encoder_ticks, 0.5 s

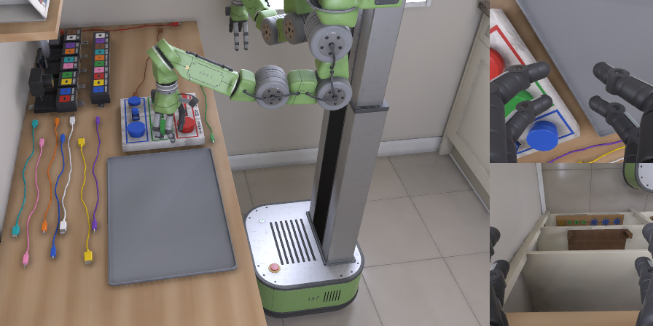R joints 73 -32 80 61 125 141 -38, 188 -543 16, 0 0 -100, 0 100 0, 126, tips 18 -74 147, 18 74 147, -18 74 147, -18 -74 147. L joints -7 -11 89 38 68 -157 -44, 508 147 111, -1 0 -100, 47 88 0, 38, tips 19 27 147, 18 -27 146, -18 -27 146, -18 26 146. Torso joints 721. Base. Camera 551 1483 1157, -15 -74 -66, -98 17 3
2877,1686,2964,2740,3473,3653,1620,126,18,-74,147,18,74,147,-18,74,147,-18,-74,147,1972,1926,3056,2479,2818,261,1550,38,19,27,147,18,-27,146,-18,-27,146,-18,26,146,721,0,0,2048

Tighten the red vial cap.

done
